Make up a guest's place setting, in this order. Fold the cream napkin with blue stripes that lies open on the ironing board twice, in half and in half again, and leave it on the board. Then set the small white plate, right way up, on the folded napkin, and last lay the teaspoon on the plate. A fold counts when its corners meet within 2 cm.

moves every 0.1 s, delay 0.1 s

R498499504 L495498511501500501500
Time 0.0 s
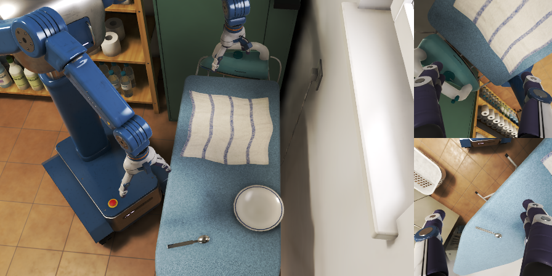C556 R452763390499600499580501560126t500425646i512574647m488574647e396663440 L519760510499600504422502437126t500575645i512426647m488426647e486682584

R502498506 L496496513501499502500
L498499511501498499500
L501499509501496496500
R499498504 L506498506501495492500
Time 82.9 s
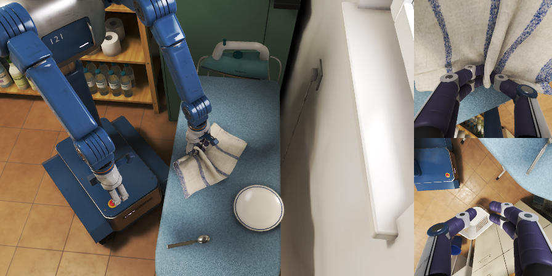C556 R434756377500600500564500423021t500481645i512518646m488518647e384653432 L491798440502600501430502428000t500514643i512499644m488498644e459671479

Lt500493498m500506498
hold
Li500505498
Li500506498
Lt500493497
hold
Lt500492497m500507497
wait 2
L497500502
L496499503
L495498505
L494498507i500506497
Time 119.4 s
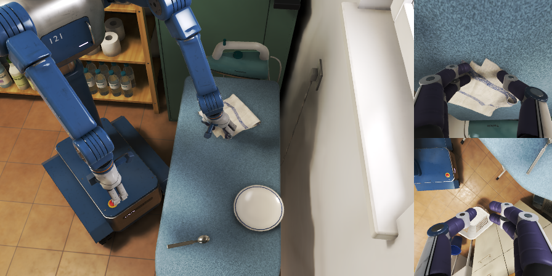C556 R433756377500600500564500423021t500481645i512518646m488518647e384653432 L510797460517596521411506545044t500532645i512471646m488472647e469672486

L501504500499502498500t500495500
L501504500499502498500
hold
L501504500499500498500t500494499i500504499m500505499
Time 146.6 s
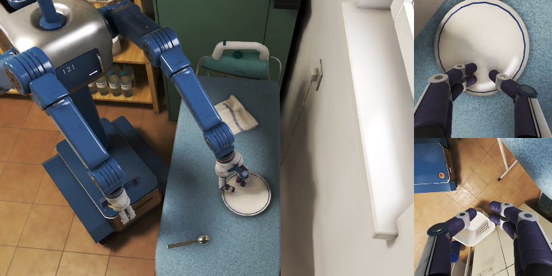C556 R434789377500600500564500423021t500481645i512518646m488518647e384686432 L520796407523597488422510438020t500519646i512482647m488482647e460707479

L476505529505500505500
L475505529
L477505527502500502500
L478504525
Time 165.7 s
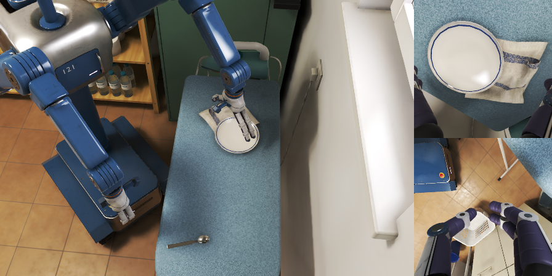C556 R433789377500600500564500423021t500481645i512518646m488518647e383686431 L520787463500600500446500584126t500602626i512398629m488398629e473680517

L501498500500531500500
L501498500500531500500
L501498499500532500500
L501498499500532500500
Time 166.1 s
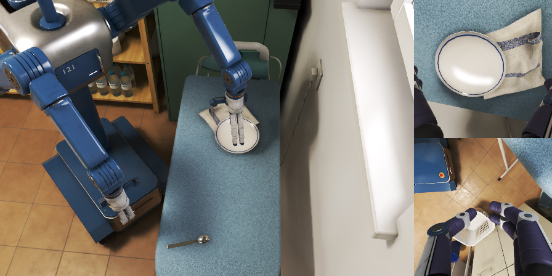C556 R433789377500600500564500423021t500481645i512518646m488518647e383686431 L521786462500600500490500600126t500602626i512398629m488398629e473680516

L501498499500532499500
L501498499500532499500
L502498499500532500500
L502499498500531500500
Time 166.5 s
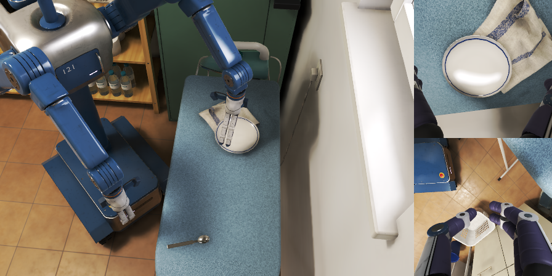C556 R433789377500600500564500423021t500481645i512518646m488518647e383686431 L521786460500600500538500593126t500602626i512398629m488398629e473681514

L501500498500531500500
L502500498500532500500
L502499498500531500500
L501500498500531500500
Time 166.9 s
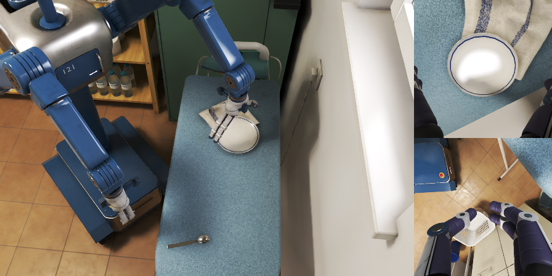C556 R433789377500600500564500423021t500481645i512518646m488518647e383686431 L523786458499600500580501560126t500602626i512398629m488398629e473683512

L501500498500531500500
L502500498500529500500
L502499498500526500500
L501499500500519500500
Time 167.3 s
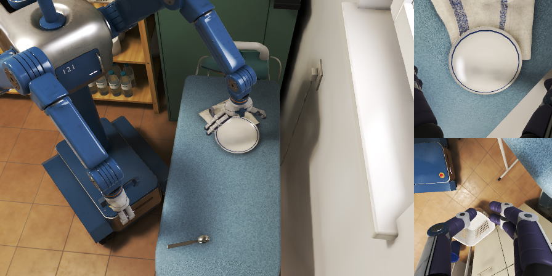C556 R433789377500600500564500423021t500481645i512518646m488518647e383686431 L524786456499600500598501519126t500602626i512398629m488398629e474684510

L499499501500513500500
L499499502500507499500
hold
hold
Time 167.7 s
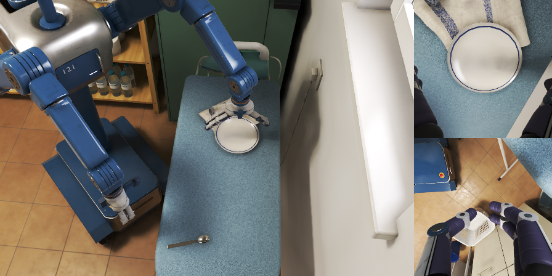C556 R433789377500600500564500423021t500481645i512518646m488518647e383686431 L524786455499600500600501502126t500602626i512398629m488398629e473684509

L500502502
L500506503
L500511503
L500515503
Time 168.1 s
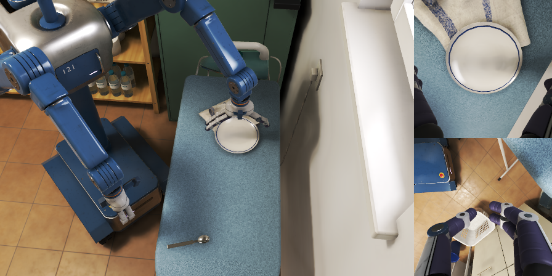C556 R433789377500600500564500423021t500481645i512518646m488518647e383686431 L524788456499600500600501502126t500602626i512398629m488398629e474685509

L500518503
L500518503
L500515503
L500511503
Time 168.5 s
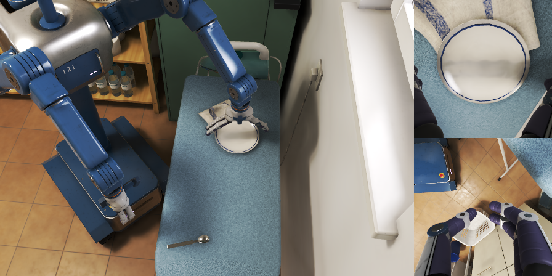C556 R433789377500600500564500423021t500481645i512518646m488518647e383686431 L525796456499600500600501502126t500602626i512398629m488398629e476689507

L499507503
L499504503
hold
L499499502
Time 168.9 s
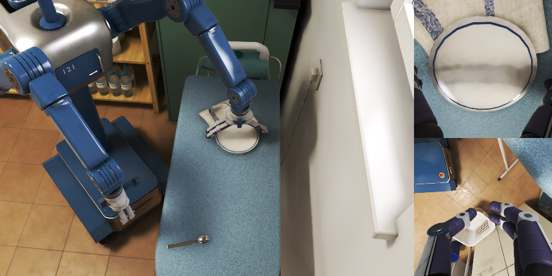C556 R433789377500600500564500423021t500481645i512518646m488518647e383686431 L525800456499600500600501502126t500602626i512398629m488398629e477691506

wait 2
L500499503t500494505i500507504m500507504
Lt500488510i500513508m500513508
Lt500488510m500513508
Lt500488509i500511507m500512508
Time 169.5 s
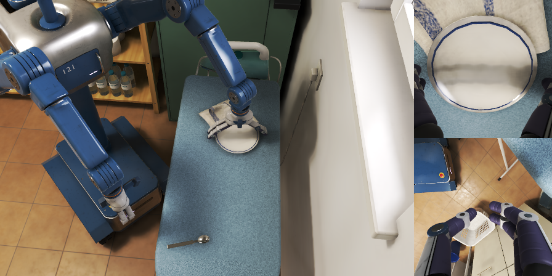C556 R433789377500600500564500423021t500481645i512518646m488518647e383686431 L525800456500600500600500502126t500595632i512406634m488406634e477691506

Lt500489508i500510506m500511507
Lt500489507i500512507m500511507
Lt500499500i500503501m500502500
Lt500494503i500506503m500505502
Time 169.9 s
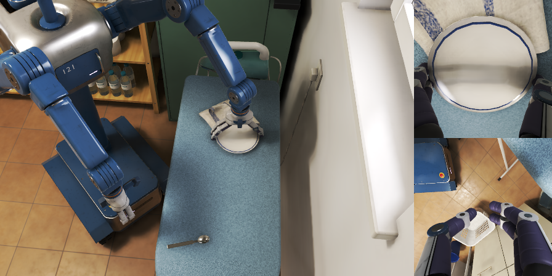C556 R433789377500600500564500423021t500481645i512518646m488518647e383686431 L525800456500600500600500502126t500587638i512414639m488415640e477691506

Lt500488505i500509504m500509503
Lt500487506
Lt500486506i500511505m500510504
Lt500487506m500509505
hold
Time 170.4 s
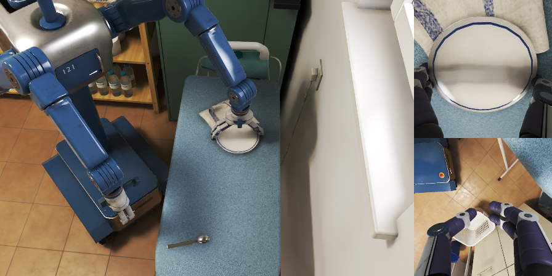C556 R433789377500600500564500423021t500481645i512518646m488518647e383686431 L525800456500600500600500502126t500586638i512414639m488415640e477691506

hold
L500497503
L500495503
L499492502
L499490502
hold
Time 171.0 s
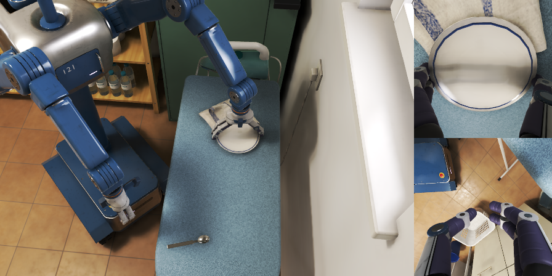C556 R433789377500600500564500423021t500481645i512518646m488518647e383686431 L525798456499600500600501502126t500586638i512415639m488416640e476690506

L499495503
hold
hold
L498497508
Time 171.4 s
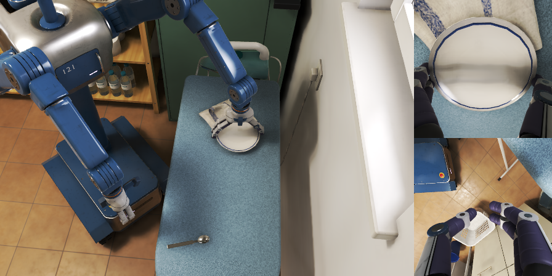C556 R433789377500600500564500423021t500481645i512518646m488518647e383686431 L525797456499600500600501502126t500586638i512415639m488416640e476690507

L495494514
L493494522
R499498503 L492495528
L492498532
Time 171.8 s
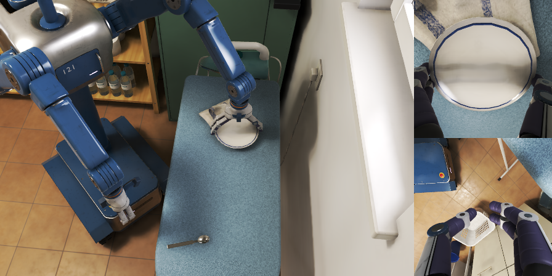C556 R433789377500600500564500423021t500481645i512518646m488518647e383686431 L523796462500600500600500502126t500586638i512415639m488416640e477685514

L492500530
L493503524
L495505516
L497506510i500511505m500511504
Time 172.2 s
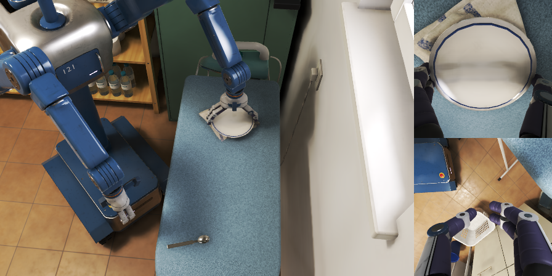C556 R433789377500600500564500423021t500481645i512518646m488518647e384686431 L521797472500600499600500502126t500586638i512415639m488416640e479684523

L499505506
hold
L499499503
hold
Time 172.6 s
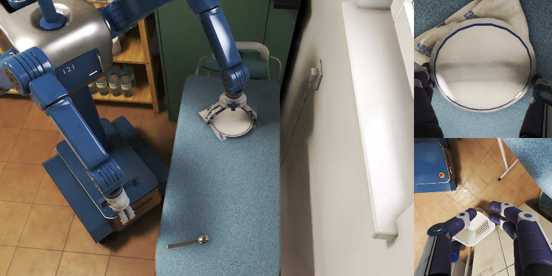C556 R433789377500600500564500423021t500481645i512518646m488518647e384686431 L520799473500600500600500502126t500586638i512416640m488417640e480684523

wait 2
L498499503
L496499503
L496499503
L495499503
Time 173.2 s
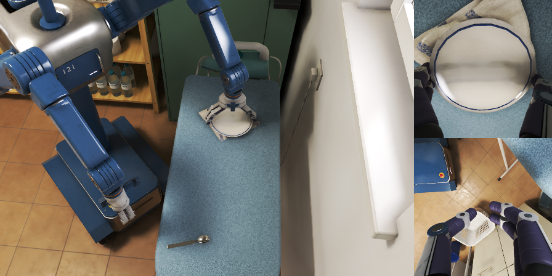C556 R433789377500600500564500423021t500481645i512518646m488518647e384686431 L520799473500600500600500502126t500586638i512416640m488417640e479684523

L495499503
L495499503
L495499502
hold
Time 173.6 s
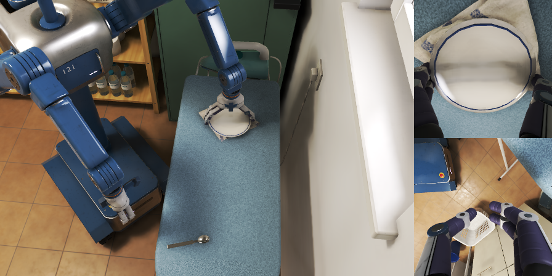C556 R433789377500600500564500423021t500481645i512518646m488518647e384686431 L518799472500600500600500502126t500586638i512416640m488417640e479683522

L498499503
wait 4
L499499504
hold
hold
L498499504
L498500504
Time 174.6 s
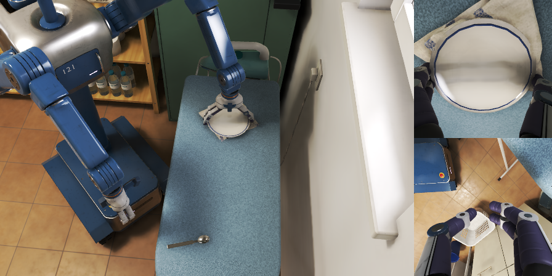C556 R433789377500600500564500423021t500481645i512518646m488518647e384686431 L517799472500600500600500502126t500587638i512416640m488417640e479683522

L497500503
L496500503
L496500503
L495500503
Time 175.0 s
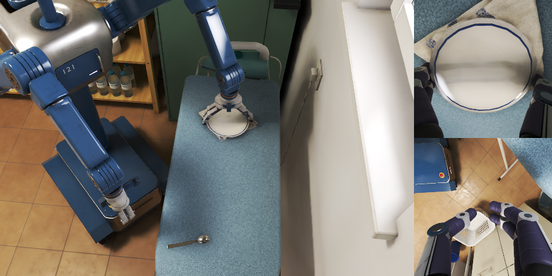C556 R433789377500600500564500423021t500481645i512518646m488518647e384686431 L516799472500600500600500502126t500587638i512416640m488417640e478683522

L496500503
L497500503
hold
L499500503
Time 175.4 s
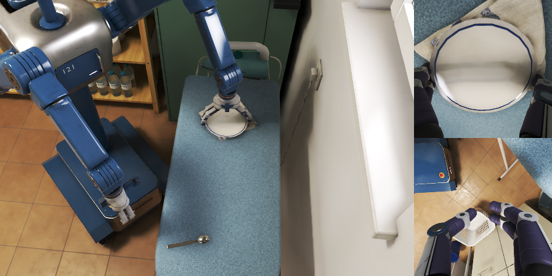C556 R433789377500600500564500423021t500481645i512518646m488518647e384686431 L515799472500600500600500502126t500587638i512416640m488417640e478682522

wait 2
L499499503
hold
L500497503
L500495503
L499492503
L499490504
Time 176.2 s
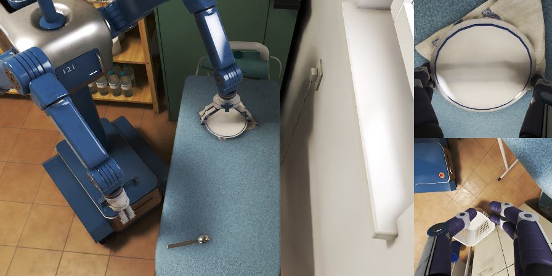C556 R433789377500600500564500423021t500481645i512518646m488518647e384686431 L515798472500600500600500502126t500586638i512417640m488418640e477682522

L501490505
L503492506i500506503m500505503
L508493508500499501500t500487506i500512506m500512506
L511495511500498501500t500505500i500497501m500497501
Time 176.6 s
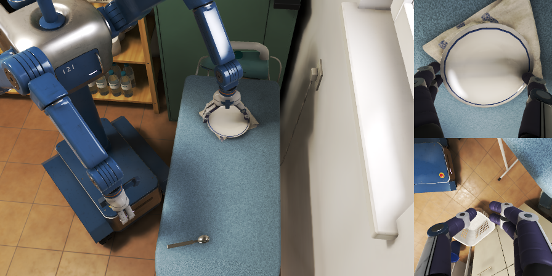C556 R433789377500600500564500423021t500481645i512518646m488518647e384686431 L516794473500600500600500502126t500574644i512425644m488426644e477681525

L514497514500498500500i500495499m500495499
L512498513t500511496m500492497
L506498509501499500500
L501499505t500501499m500499500
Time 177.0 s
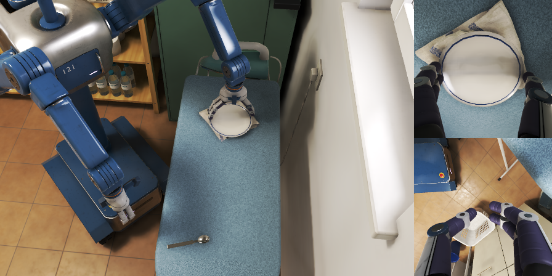C556 R433789377500600500564500423021t500481645i512518646m488518647e384686431 L521793476499600499600501504126t500580643i512422645m488422644e480683530

Lt500499500
hold
R498499502 L498499503t500504497i500496497m500496497
L498499503500499500500t500514490i500485490m500485490
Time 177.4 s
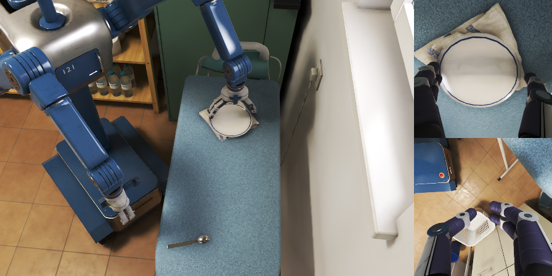C556 R433789377500600500564500423021t500481645i512518646m488518647e383686431 L521793476499600500600501504126t500580643i512422644m488422644e480683529

L498499502t500514490
L498500501500497500500
L498500499500496499500
L498500498500495499500
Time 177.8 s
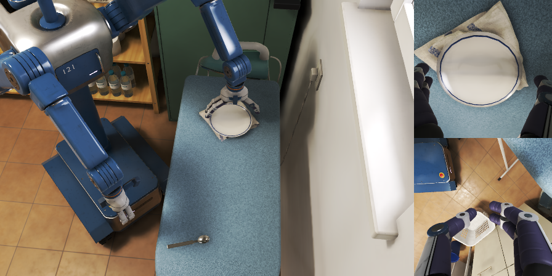C556 R433789377500600500564500423021t500481645i512518646m488518647e383686431 L521794475499600500600501507126t500593633i512408635m488408635e479682528

L497500498500494499500
L497500498500495499500
L497499499500496500500
L498499501500497500500
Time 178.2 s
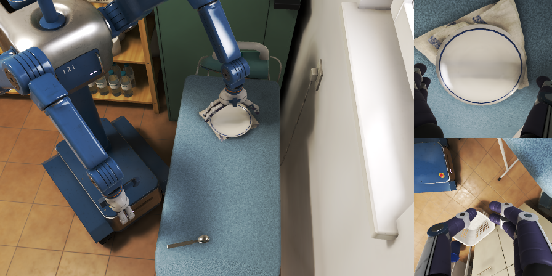C556 R433789377500600500564500423021t500481645i512518646m488518647e383686431 L520794473500600500599500514126t500594632i512407634m488407635e478682525

L499499502500498500500
hold
L499499503
hold
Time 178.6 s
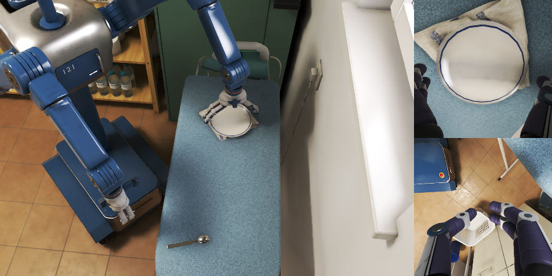C556 R433789377500600500564500423021t500481645i512518646m488518647e383686431 L520794472500600500599500516126t500594632i512407634m488407635e478682525

hold
L499500503
L499502503
L499505504
L499507504
L498507503
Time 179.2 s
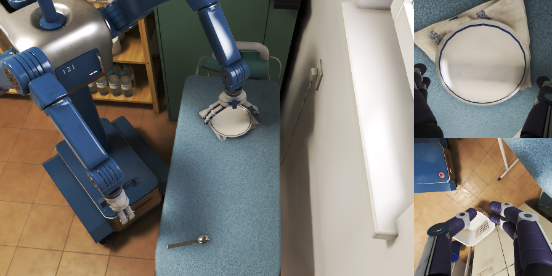C556 R433789377500600500564500423021t500481645i512518646m488518647e383686431 L520796472500600500599500516126t500594632i512407634m488407635e479683524

L497506503
L496504503
L495503503
L493501502
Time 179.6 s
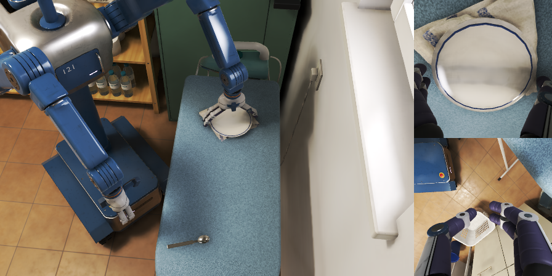C556 R433789377500600500564500423021t500481645i512518646m488518647e383686431 L519799472500600500599500516126t500594632i512407634m488407635e479684523

L493499502
L493498503
L494499503
L496499503
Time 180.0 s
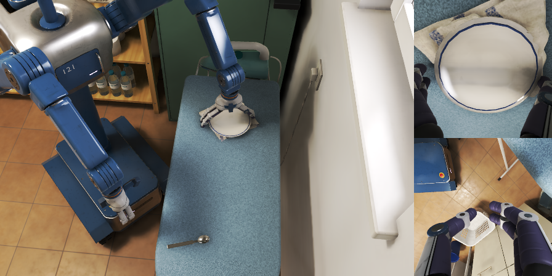C556 R433789377500600500564500423021t500481645i512518646m488518647e383686431 L516799472500600500599500516126t500594632i512407634m488407635e478683522

hold
L498499503
hold
L499498503
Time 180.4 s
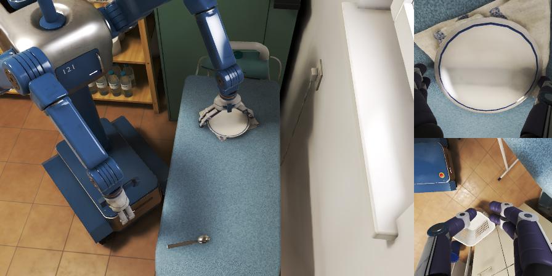C556 R433789377500600500564500423021t500481645i512518646m488518647e383686431 L516799472500600500599500516126t500594632i512407634m488407635e478683522

Lt500499501
hold
hold
L500497503
L500495504
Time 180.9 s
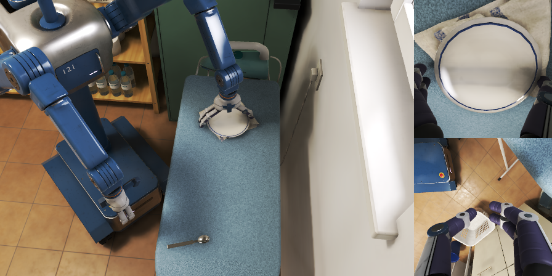C556 R433789377500600500564500423021t500481645i512518646m488518647e383686431 L516799472500600500599500516126t500594633i512407634m488407635e478683522

L501492504500498499500
L501490504501497499500
L501490504501494500500
L501491504501491500500
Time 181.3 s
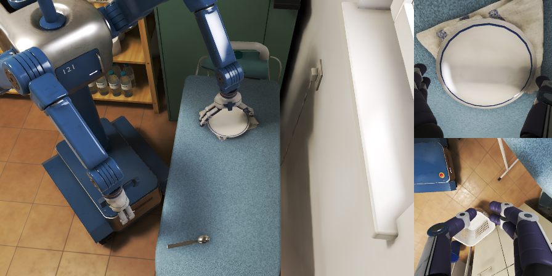C556 R433789377500600500564500423021t500481645i512518646m488518647e383686431 L516796472500600500598500519126t500594633i512407634m488407635e477681523

L501494504501487499500
L501496503501485499500t500501500
L500498503501483499500
L499499503501482499500
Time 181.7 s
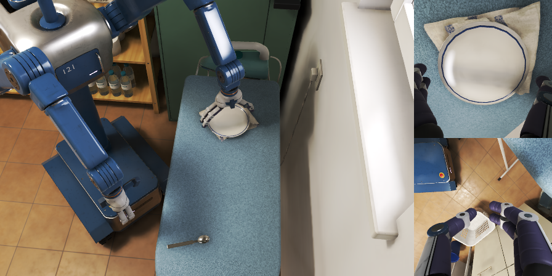C556 R433789377500600500564500423021t500481645i512518646m488518647e383686431 L517794472501600501594499535126t500594633i512407634m488407635e476681523

L499499504501482499500
L499498504501482499500
L500498503501482499500
L500499503501482499500
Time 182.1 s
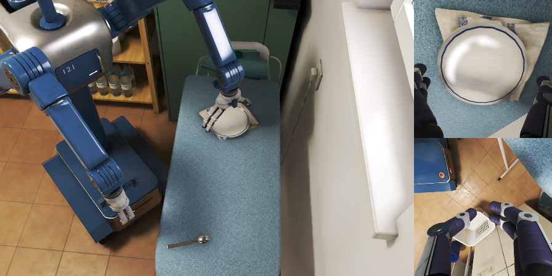C556 R433789377500600500564500423021t500481645i512518646m488518647e383686431 L517794472502600503579497561126t500595633i512407634m488407635e476680522

L499499503501482500500
L499498503501482499500
L500498504501483499500
L500499504501483499500
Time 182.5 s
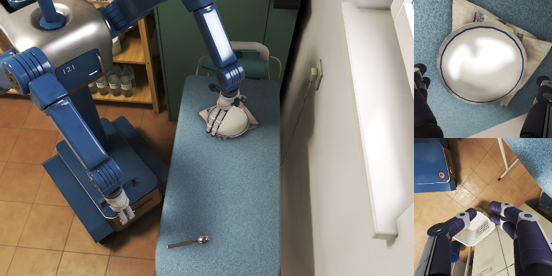C556 R433789377500600500564500423021t500481645i512518646m488518647e383686431 L517794472502600505560495580126t500595633i512407634m488407635e476681521

L500499503501482499500
L499499503501482499500
L499499503501482499500
L499498503501482499500
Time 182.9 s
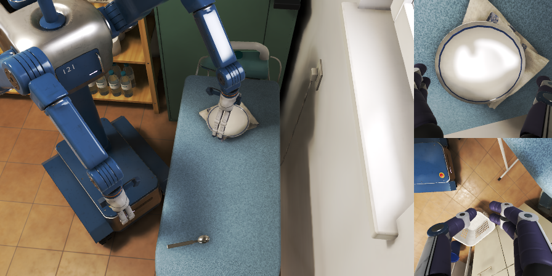C556 R433789377500600500564500423021t500481645i512518646m488518647e383686431 L517794472501600506537494593126t500595633i512407634m488407635e475681520

L500498504501482499500
L500499504500483499500
L500499503500483499500
L500499503501484500500
